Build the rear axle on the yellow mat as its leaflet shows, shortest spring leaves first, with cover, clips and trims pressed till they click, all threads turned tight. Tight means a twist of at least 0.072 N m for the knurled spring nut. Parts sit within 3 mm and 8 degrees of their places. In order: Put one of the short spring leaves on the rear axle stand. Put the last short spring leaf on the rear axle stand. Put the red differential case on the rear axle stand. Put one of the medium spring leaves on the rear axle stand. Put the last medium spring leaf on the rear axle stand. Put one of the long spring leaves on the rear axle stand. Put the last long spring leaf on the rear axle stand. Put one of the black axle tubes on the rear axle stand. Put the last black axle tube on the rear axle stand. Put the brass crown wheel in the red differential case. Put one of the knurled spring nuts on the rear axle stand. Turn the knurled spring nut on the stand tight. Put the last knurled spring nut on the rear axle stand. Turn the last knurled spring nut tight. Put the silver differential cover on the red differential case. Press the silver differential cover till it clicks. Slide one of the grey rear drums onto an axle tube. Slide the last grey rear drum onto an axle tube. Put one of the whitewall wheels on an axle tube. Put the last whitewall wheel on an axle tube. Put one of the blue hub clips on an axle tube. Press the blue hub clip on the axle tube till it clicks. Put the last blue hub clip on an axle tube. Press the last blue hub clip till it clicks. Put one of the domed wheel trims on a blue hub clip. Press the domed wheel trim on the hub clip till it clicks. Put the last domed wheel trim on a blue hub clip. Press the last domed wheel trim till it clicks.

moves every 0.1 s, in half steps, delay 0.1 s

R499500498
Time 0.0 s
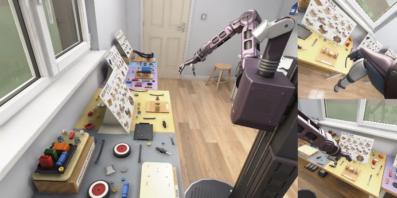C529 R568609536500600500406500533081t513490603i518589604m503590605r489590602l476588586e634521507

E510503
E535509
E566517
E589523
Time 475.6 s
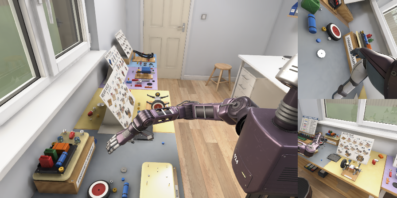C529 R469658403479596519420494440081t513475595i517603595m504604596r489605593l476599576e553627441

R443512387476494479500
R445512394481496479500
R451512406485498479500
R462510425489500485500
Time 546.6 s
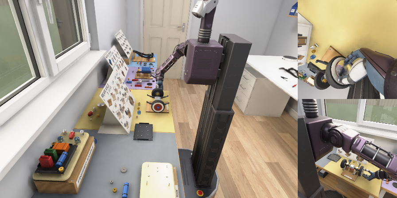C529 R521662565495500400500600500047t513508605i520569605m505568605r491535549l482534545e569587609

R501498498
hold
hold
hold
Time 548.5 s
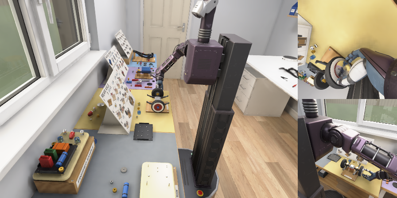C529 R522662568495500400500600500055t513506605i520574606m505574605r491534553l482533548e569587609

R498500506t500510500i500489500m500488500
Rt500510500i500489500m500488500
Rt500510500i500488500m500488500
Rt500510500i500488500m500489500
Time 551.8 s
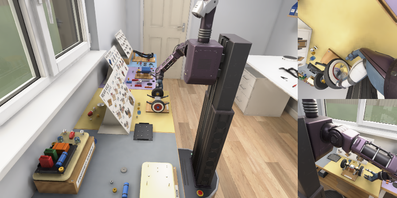C529 R521662570495500400500600500065t513501605i520576606m505580605r492534555l482533550e569587609

hold
hold
Rt500498500i499503500m500491498
Rt500493500i496508500m499477489
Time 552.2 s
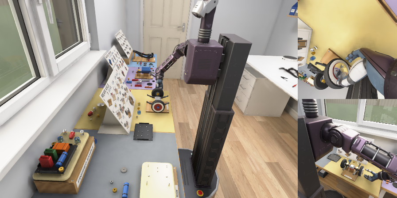C529 R521662570495500400500600500061t513502605i520577606m505574605r492534555l482533550e569587609

Rt500489499i494511499m499464470
Rt500490498i494509498m500472465
Rm501485470
hold
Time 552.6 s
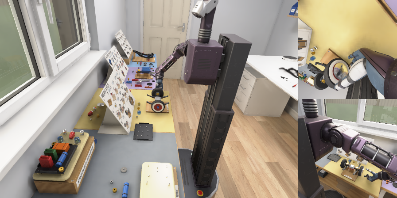C529 R521662570495500400500600500060t513491603i513588604m505538569r492534555l482533550e569587609

hold
Rt500499500m500499498
Rt500503501i500498500
R494492509503498499500t500510501i500496501m500500499
R487480521507496499500t500510501i500491501
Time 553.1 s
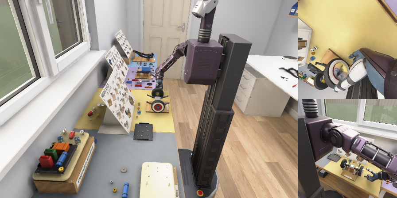C529 R521662570495500400500600500058t512491603i513587604m505536563r492534555l482533550e569587609

R474464526511498500500t500507501i500491501
R461450523511502500500t500506500
R456440512509504499500t500506500i500494500
R455434503509506499500i500495500
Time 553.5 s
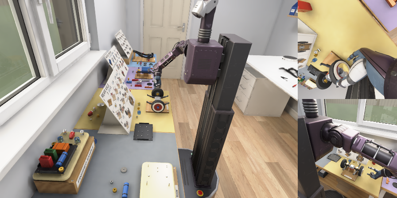C529 R515654576495507400501600507043t513502604i513578605m505537562r492534555l482533550e568580610

R467440497505504498500t500505500i500495500
R479452494502502496500t500505500i500494500
R490472494i500495500
R497488497t500503500i500495500
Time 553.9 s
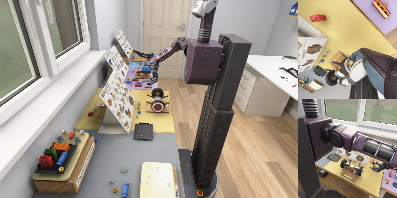C529 R509643575493511401503599511033t512508604i513571605m505537562r492534555l482533550e567575611

Rt500504500i500495500
Rt500504500i500495500
Rt500504500i500495500
Rt500504500i500495500
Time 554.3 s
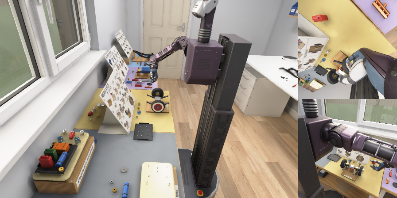C529 R509642575493511401503599510026t512512604i513565605m505537562r492534555l482533550e568575611

Rt500504500i500495500 B507500500
Rt500504500i500495500 B520500500
Rt500504500i500495500 B534500500
R487504499501500498500t500504500i500495500 B546499500
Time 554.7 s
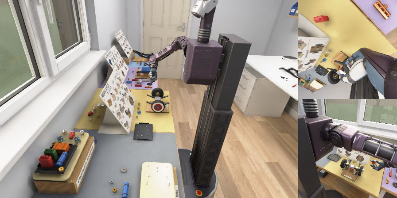C529 R504642576493510401502599510019t513516604i513559605m505537562r492534555l482533550e560575612

Rt500504500i500495500 B555499500
Rt500504500i500495500 B560499500
Rt500504500i500495500 B559499501
Rt500504500i500495500 B553499501
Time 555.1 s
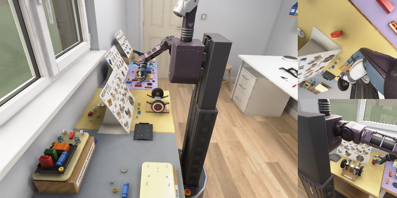C529 R479642577493511401503599510012t513521604i513553605m505537562r492534555l482533550e535575614

Rt500504500i501495500 B545500500
Rt500504500i501495500 B533500500
Rt500504500i501495500 B519500500
Rt500505500i500495500
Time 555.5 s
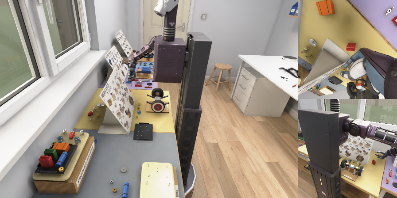C529 R461642578493511401503599511004t513525604i514547606m505537562r492534555l482533550e520575614

Rt500505500i500495499
Rt500505500
Rt499505500
Rt500505500
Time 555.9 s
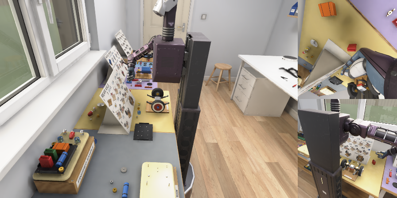C529 R462642578493511401503599511000t513531605i514542605m505537562r492534555l482533550e520575614

Rt500505500
Rt500504499i500498500
Rt501505498i501495499m500500498r500500498l501500498
Rt501505498i501494498m500500497
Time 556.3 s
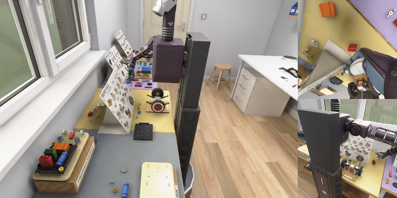C529 R461642578493511401503599511000t512534605i514544606m505537562r492534555l482533550e520575614

Rr500500497
Rt501506498m500500497l500500498
R500490500506498511500t500505499i500499500m500500499r500501499l500500499
R499476502514496523500t500505499i500501500m500500501l500500501
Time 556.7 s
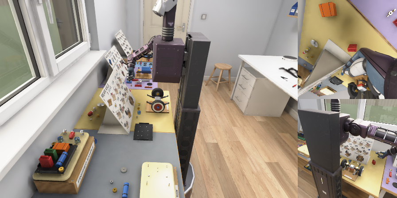C529 R461642578493511401502599511000t512532605i514541605m505537559r492534553l482533547e520574615

R499464502522490537500i501500500r500500501
R498458504528486548500t501506498i501497499l500500501
R497456503532482554500t500504499i500499500
R491458501532480554500
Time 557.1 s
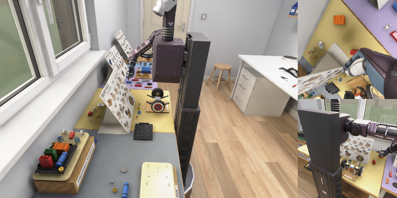C529 R461635580496527404472592527000t512533605i515542605m505537560r492534553l482533548e524558615

R486464498531476556500t500506498i500498499
R484470498531472556500t501506498i501496498m500500499r500500499l500500499
R481478494528468553500t501506498m500500498
R476484490528466553500t501503499i500500499m500500499
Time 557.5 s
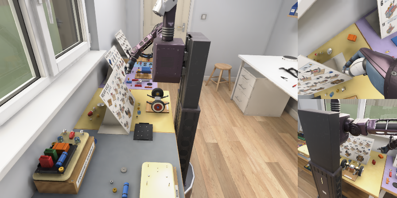C529 R458629580498547412433565536000t512533605i515541605m505537560r492534553l482533548e528551614

R469492485526462552500t501503499i500502500m500500501r500500501l501500501
R466498482525460549500m500500502
R463504480525458549500m500500502r500500502
R460510477524456547500i500501500l500500501
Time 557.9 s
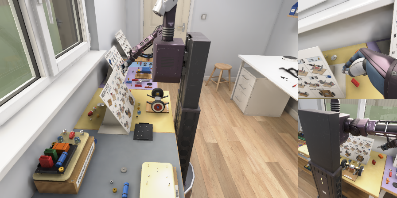C529 R452628578501563423407528522000t512533605i515542605m505537560r492534554l482533549e528558615

R457516474523454544500i500500499
R454522470521452543500
R451528467519450542500t500504499
R448532464519448542500i500501500
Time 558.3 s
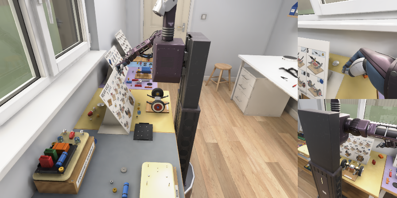C529 R443632573503576435401495490000t512532605i515541605m505537561r492534555l482533549e520570615

R444536458520446541500
R443542455519446538500t501503499
R441546450519446538500
R437550442516446539500
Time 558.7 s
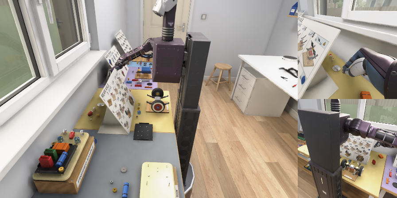C529 R431641565503585447418472451000t512532605i515541605m505537561r492534555l482533549e504586610

R434552434516446539500t501504499
R431554425516448539500t500504499
R432550418515456538500
R442544420511468532500e426540427
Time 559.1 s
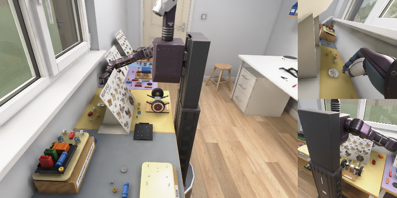C529 R416652551497590457453460421000t512532605i515541605m505537561r492534555l482533549e485601595

R456532432507480526500
R473520450503488519500
R487510473503496510500
R497502490500500504500
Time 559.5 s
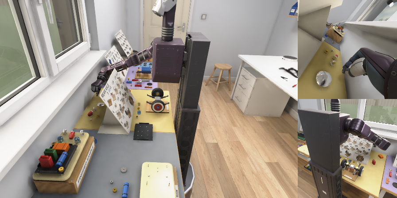C529 R407659538488590459472457414000t512533605i515541605m505537561r492534555l482533549e477606586

hold
hold
hold
R501500498
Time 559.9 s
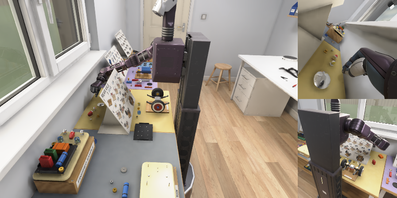C529 R407659538486590459472457414000t512533605i515541605m505537561r492534555l482533549e478606586

hold
R508506497
R524522495
R533538492
R532544491r500500499l500500499
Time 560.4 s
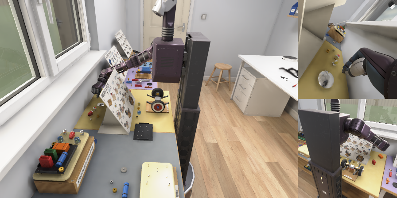C529 R411663537486590459472457414000t512533605i515542605m505537561r492534555l482533549e480608586

R523544492
R510540496
R503532497503500499500i500500499
R501516498
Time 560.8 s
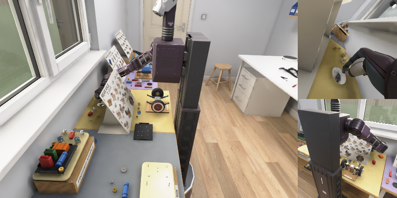C529 R413672536487590459472457414000t512533605i515542605m505537561r492534554l482533548e481612583

Rm500500499
R503502499500500500500
Rt501503499
hold
R500502500
hold
Rt501502499
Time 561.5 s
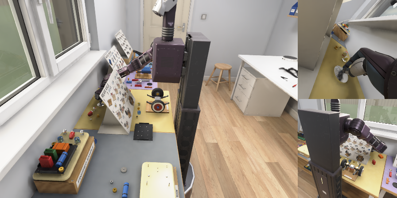C529 R413672536487590459472457414000t512534604i515542605m505537560r492534554l482533548e481613583

hold
R501500498i501500499r500500499
Rt501503498i501499499m500500499l500500499
R500500504i501499499m500500498r500501498
R501502513i500499499l500501498
R501500520t500504499i500500499
R502500520t500503499i500500499m500500499r500500499
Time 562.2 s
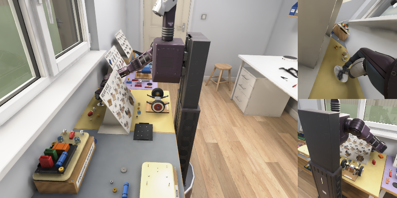C529 R413673538487590459472457414000t512534603i516541605m505537558r492535552l482534547e481612583

R501500518i500500499
R501500518i500500499
R501500520i500500499
R501502520i500500499
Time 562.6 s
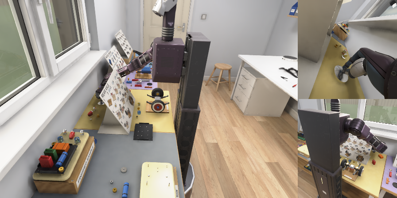C529 R414672543487590459472457414000t511534603i516541605m505537558r492534551l482534546e481612583

R501502518i500500499
R501500518i500501499
R502500520i501501499
R502502520t501502499i501501499
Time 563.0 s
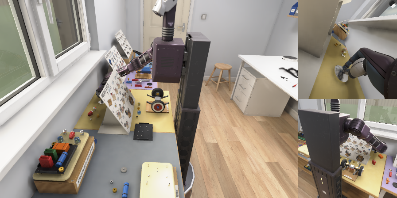C529 R414673547487590459471457414000t511534603i516541605m505537558r492534551l482534546e481612584

R501502518i500501499
R501500518i500501499
R501500518i500501499
R501500520i500501499
